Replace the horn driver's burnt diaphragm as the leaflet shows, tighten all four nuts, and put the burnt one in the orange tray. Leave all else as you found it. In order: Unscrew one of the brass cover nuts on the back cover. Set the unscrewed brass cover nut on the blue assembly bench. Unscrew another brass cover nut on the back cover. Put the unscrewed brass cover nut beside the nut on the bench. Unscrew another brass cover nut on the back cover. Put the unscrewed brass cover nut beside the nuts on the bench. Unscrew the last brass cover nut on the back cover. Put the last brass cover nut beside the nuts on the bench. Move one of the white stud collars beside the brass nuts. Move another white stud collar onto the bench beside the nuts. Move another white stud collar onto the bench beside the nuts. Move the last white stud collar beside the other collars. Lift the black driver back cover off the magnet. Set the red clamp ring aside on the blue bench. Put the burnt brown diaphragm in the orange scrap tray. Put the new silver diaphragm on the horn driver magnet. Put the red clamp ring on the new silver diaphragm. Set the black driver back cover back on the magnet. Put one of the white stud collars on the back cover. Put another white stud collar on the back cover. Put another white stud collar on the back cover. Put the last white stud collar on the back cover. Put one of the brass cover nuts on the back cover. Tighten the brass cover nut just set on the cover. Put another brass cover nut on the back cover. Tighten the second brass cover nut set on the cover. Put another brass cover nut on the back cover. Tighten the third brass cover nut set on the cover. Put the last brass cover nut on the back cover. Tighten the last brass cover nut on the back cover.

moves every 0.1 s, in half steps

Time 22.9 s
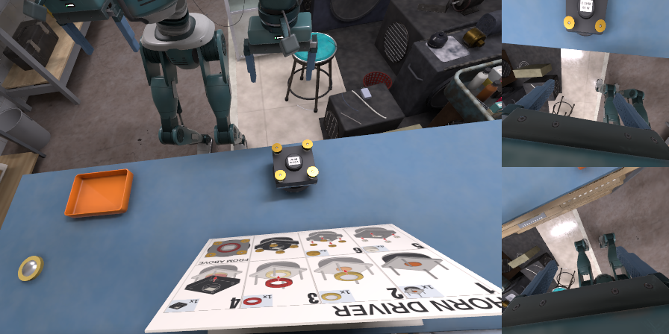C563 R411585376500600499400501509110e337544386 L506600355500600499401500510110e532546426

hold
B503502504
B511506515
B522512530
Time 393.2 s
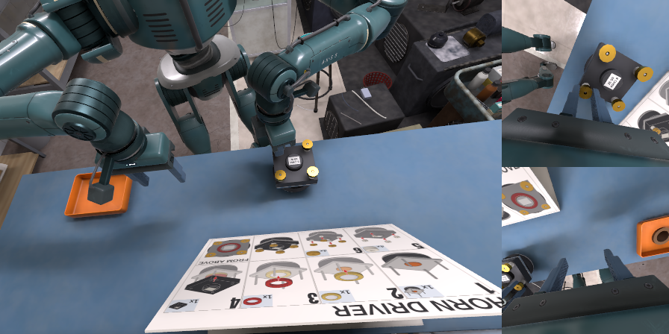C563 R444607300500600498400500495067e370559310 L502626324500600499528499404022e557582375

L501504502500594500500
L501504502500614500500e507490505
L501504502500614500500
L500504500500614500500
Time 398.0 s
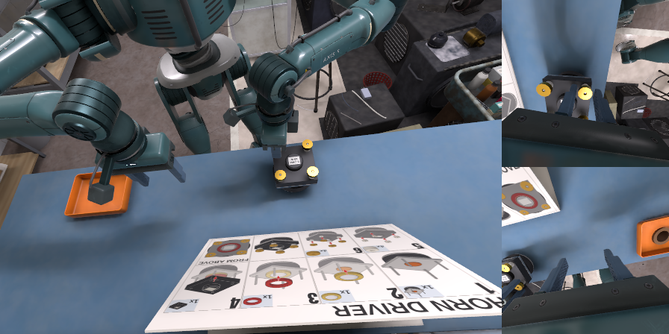C563 R445607300500600498400500495067e370558310 L503626325500600499511501599031e558578375

L500498500501380502500
L500500500500380500500
L500500500502382499500
L500502500503382500500e500502500
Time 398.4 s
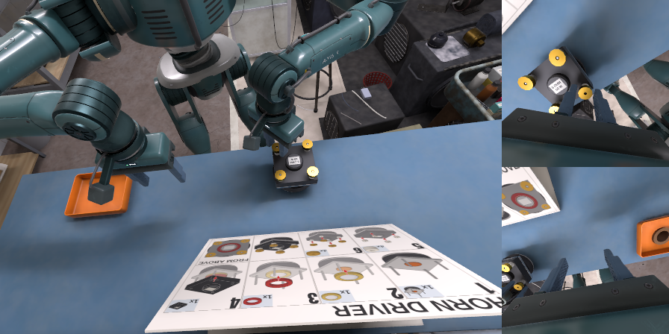C563 R445607300500600498400500495067e370558310 L502626325500600500422500563031e557580375

L500500500500380500500
L500498500500380500500
L498500501500382500500
L500500500500382500500
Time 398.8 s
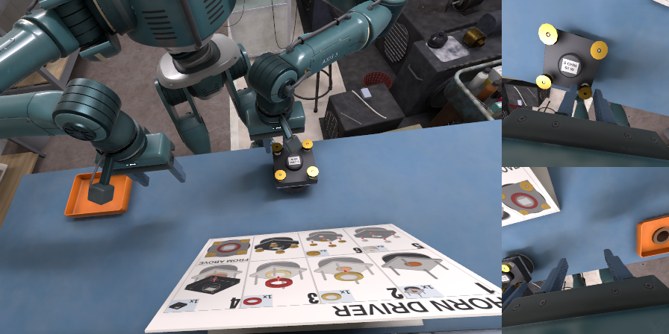C563 R445607300500600498400500495067e370558310 L502626325500600499402500479031e557581375

L500500500500382500500
L500500500500380500500e497508500
L500500500500380500500
L500500500500382500500
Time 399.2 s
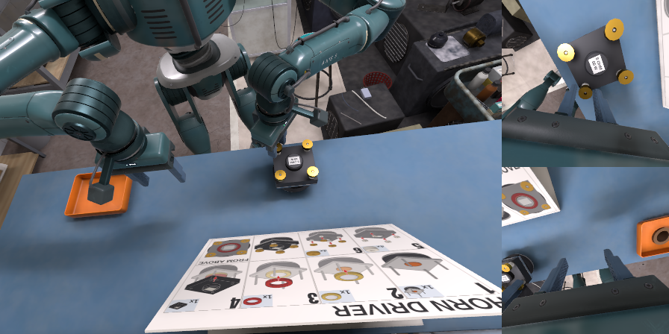C563 R445607300500600498400500495067e370558310 L503626325500600499455499411031e557583375

L500500500500382500500e500506500
L499500498500392500500
L500500500500420500500
L500500500500452500484
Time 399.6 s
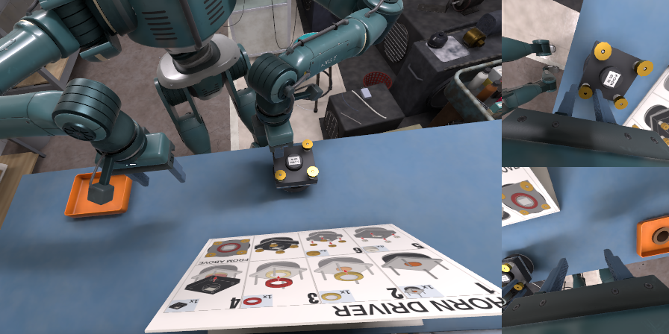C563 R444607300500600498400500495067e370558310 L502626324500600500522500402031e556585375

L500500500498478501500
hold
L500500500500500500500
L500500500500518500500
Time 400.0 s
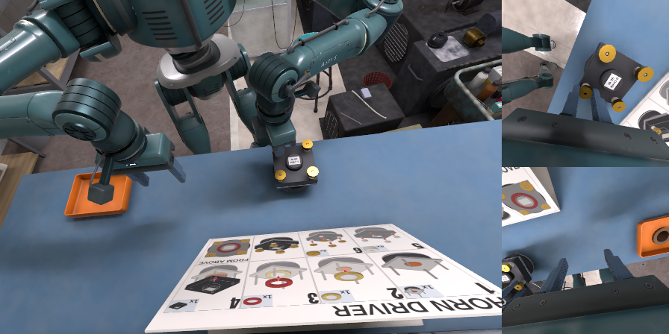C563 R445607300500600498400500495067e370558310 L502626324499600499526499403022e556586375

L500500500500560500492
L500500500500596500500
L500500500500612500500e503486500
L500500500500612500500
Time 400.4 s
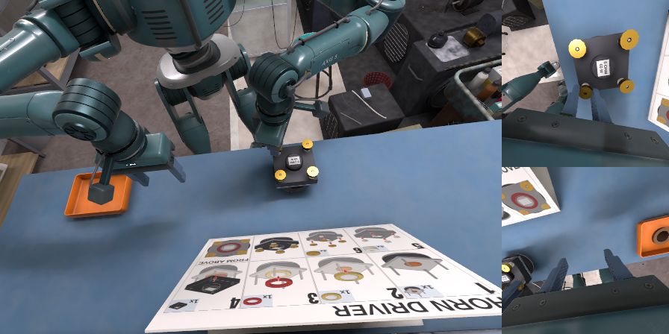C563 R445607300500600498400500495067e370558310 L502626324499600499467499406022e557584375

L500500500500612500500
L500500500500614500500
L500500500500612500500
L500500500500614500500e503486500
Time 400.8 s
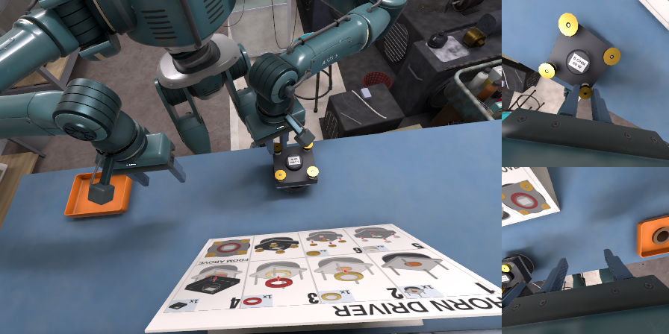C563 R445607300500600498400500495067e370558310 L503626325499600500404499471022e557583375

L500500500498614501500
L500500500498614501500
L500500500500612500500
L500500500500614500500
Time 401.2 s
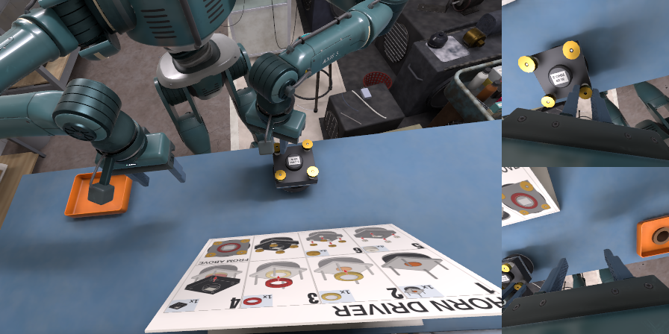C563 R445607300500600498400500495067e370558310 L503626325499600500415500553022e557580375

L500500500500612500500
L500500500500614500500e503488500
L500500500498614501500
L500500500498614501500
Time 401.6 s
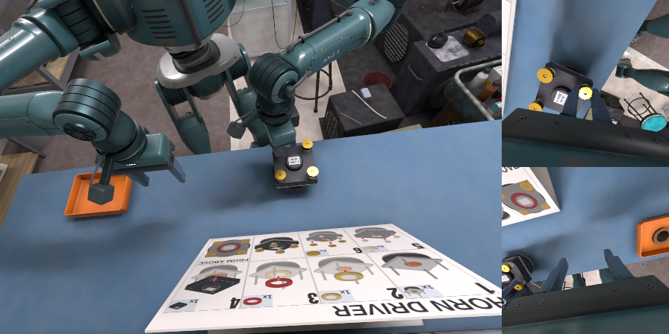C563 R444607300500600498400500495067e370558310 L503626324499600500473500596022e558579375

L500500500500612500500
L500500500499612498500
L500500500497612500500
L500500500500614500500e503490500
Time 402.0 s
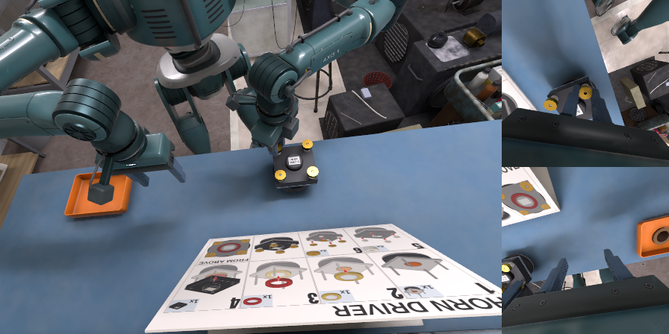C563 R444607300500600498400500495067e370558310 L503626324499600499563501578022e558578375

L500500500500614500500
L500500500500614500500
L500500500500612500500
L500500500500612500500e500494500
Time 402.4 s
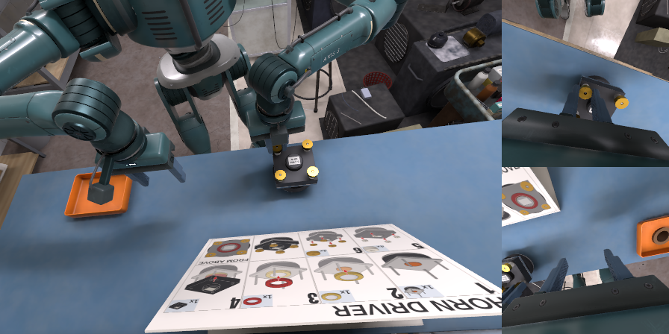C563 R445607300500600498400500495067e370558310 L502626324500600499599501515022e558577375

L500500500500612500500
L500500500500594500500
L500500500500552500500
hold
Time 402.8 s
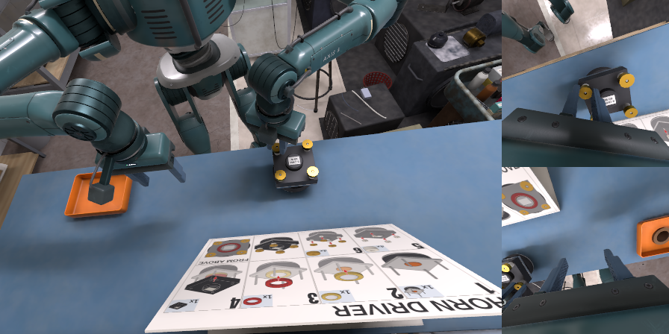C563 R445607300500600498400500495067e370558310 L502626324500600500588500452022e558576375

L500500500500502500500
hold
L500500500500500500510
L500500500500500500509
hold
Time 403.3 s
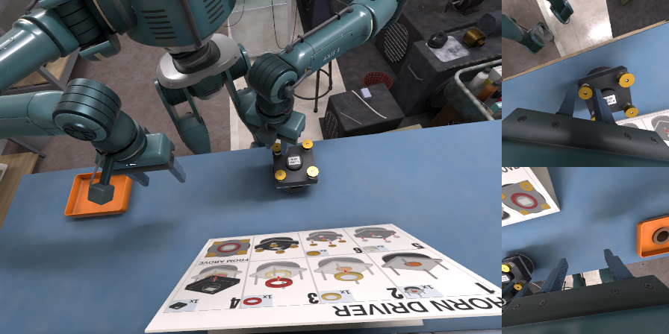C563 R445607300500600498400500495067e370558310 L502626324500600500588500452031e558576375

hold
L500500500500482500500
L500500500500436500500
L500500500500398500500e501498502
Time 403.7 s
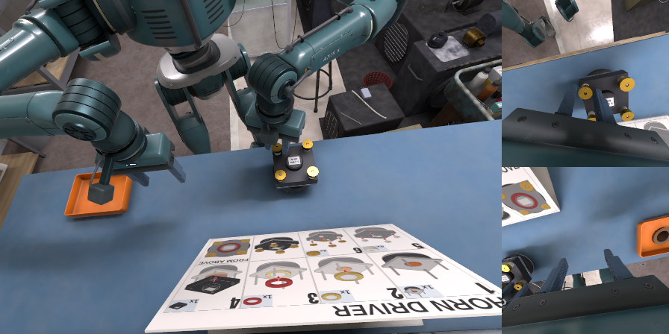C563 R445607300500600498400500495067e370558310 L502626324500600499596500471031e558577375

L500500500500384500500
L500500500500382500500
L500502500500382500500
L500500500500382500500e500502500
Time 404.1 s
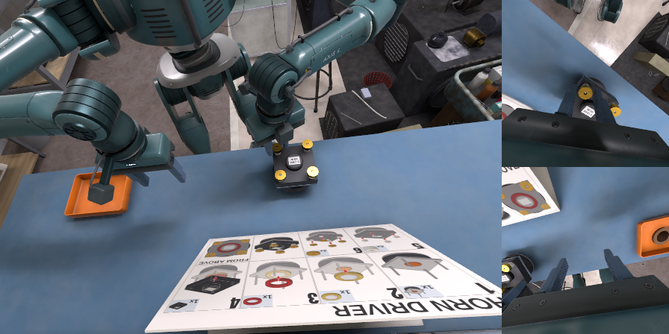C563 R445607300500600498400500495067e370558310 L502626324499600499584501555031e558577375

L500500500500382500500
L500500500500382500500
L500500500500380500500
L500500500500382500500e500502500
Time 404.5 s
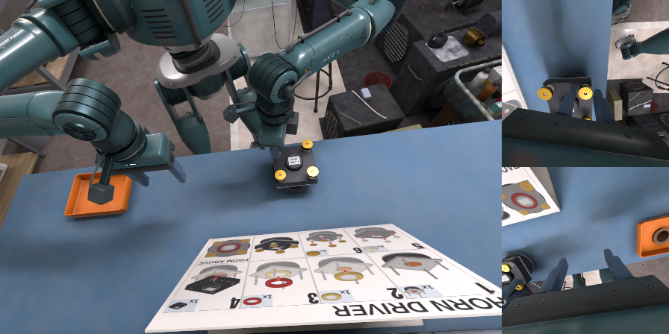C563 R445607300500600498400500495067e370558310 L503626324500600499510501599031e558579375

L498500501501382502500
L500500500501382502500
L500500500500380500500
L500500500502382499500e499504498
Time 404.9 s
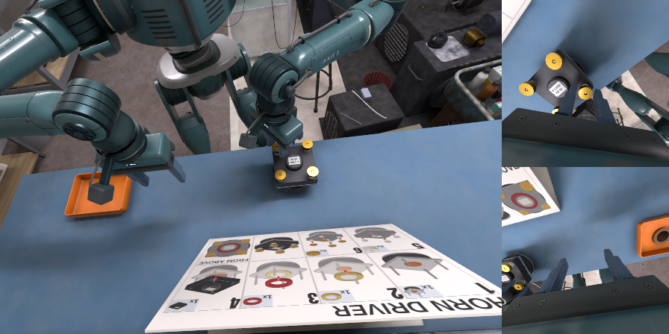C563 R445607300500600498400500495067e370558310 L502626324499600499429500570031e557580375

L500500500500384500500
L500500500500382500500
L500500500501380502500
L500500500501380502500e497506500
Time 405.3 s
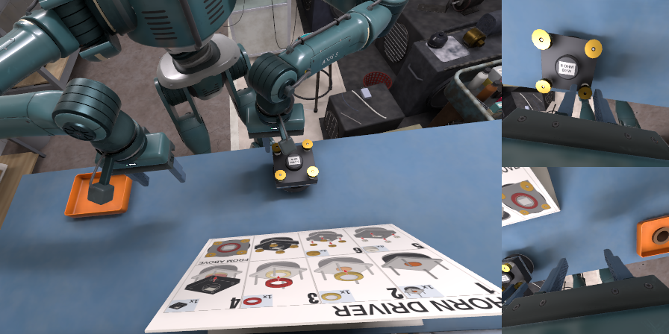C563 R445607300500600498400500495067e370558310 L502626324499600499400499501031e557582375

L500500500500382500500
L500500500500382500500
L500500500500382500500
L500500500500382500500e499506498
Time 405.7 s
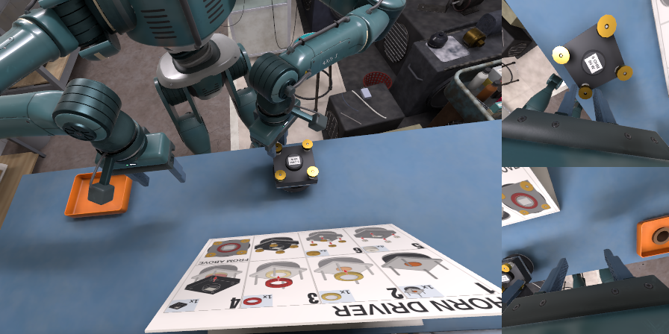C563 R445607300500600498400500495067e370558310 L503626324499600499436499423031e557584375

L500500500500382500500
L500500500500394500500
L498500501500420500500
L500500500500450500484
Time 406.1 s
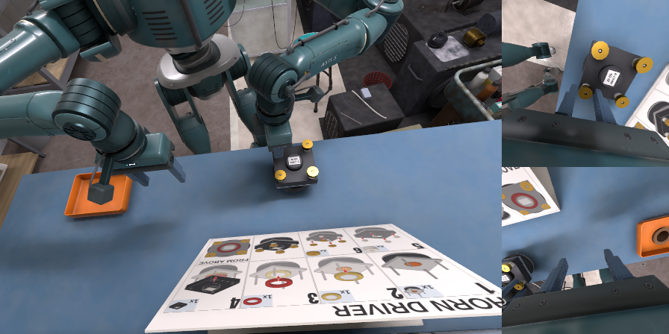C563 R445607300500600498400500495067e370558310 L503626324500600499512499401031e556586375

L500500500500476500500
hold
hold
L500500500500518500500
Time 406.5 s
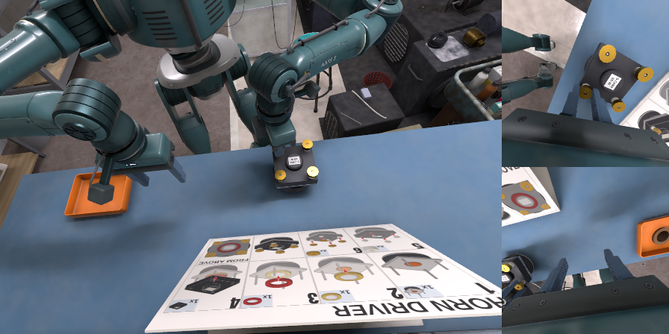C563 R445607300500600498400500495067e370558310 L503626324500600499528499404022e556586375

L500500500500562500492e503488500
L500500500500598500500
L500500500500612500500
L500500500500612500500
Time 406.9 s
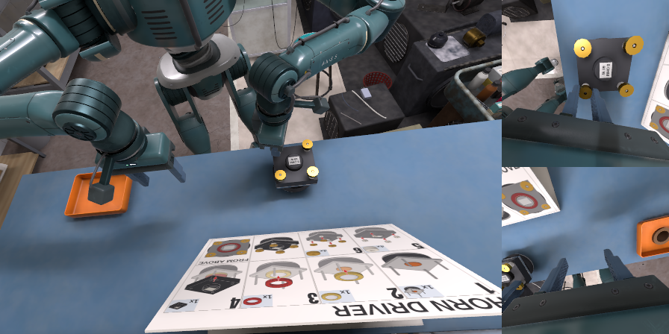C563 R445607300500600498400500495067e370558310 L503626324499600499467499406022e557584375

L500500500500614500500
L500500500500614500500e503488500
L500500500500614500500
L500500500500612500500
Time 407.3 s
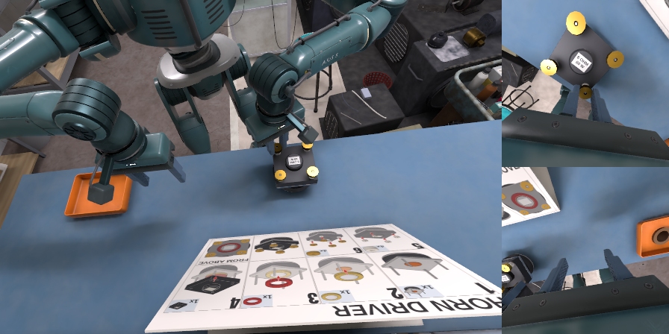C563 R445607300500600498400500495067e370558310 L503626324499600499412499453022e557582375

L500500500500612500500
L500500500500612500500e503488500
L500500500500614500500
L500500500498614501500
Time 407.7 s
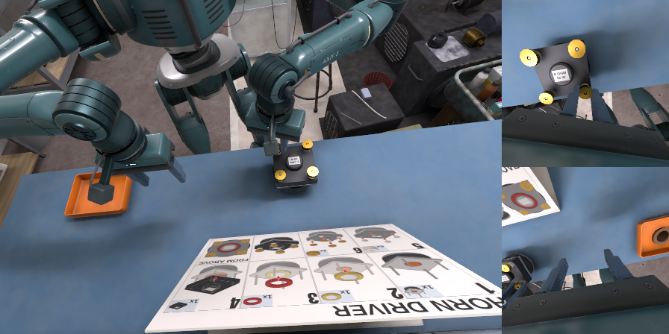C563 R444607300500600498400500495067e370558310 L502626324500600500410500544022e557580375

L500500500498614501500
L500500500500614500500
L500500500500612500500e502490499
L500500500500612500500
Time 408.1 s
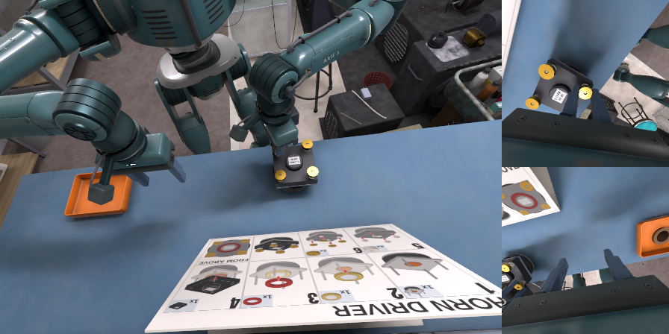C563 R445607300500600498400500495067e370558310 L502626324499600500473500596022e558579375

L500500500499614498500
L500500500497614500500
L500500500498614501500e500492500
L500500500500612500500
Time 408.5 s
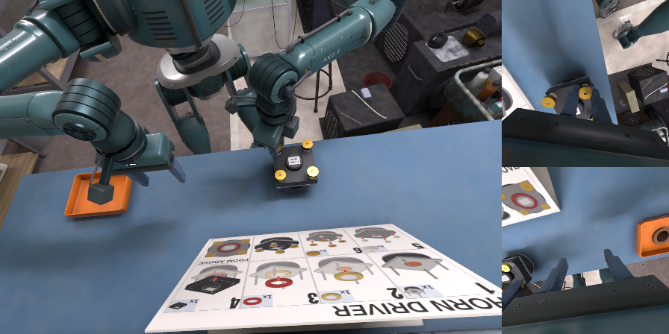C563 R445607300500600498400500495067e370558310 L502626324499600499546501589022e558578375

L500500500500612500500
L500500500500614500500
L500500500500614500500
L500500500500614500500e503490500
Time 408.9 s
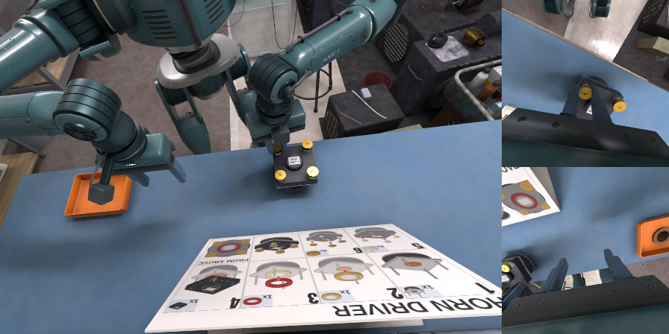C563 R445607300500600498400500495067e370558310 L502626324500600500599501515022e558577375

L500500500498614501500
L500500500498594501500
L500500500500552500500
hold
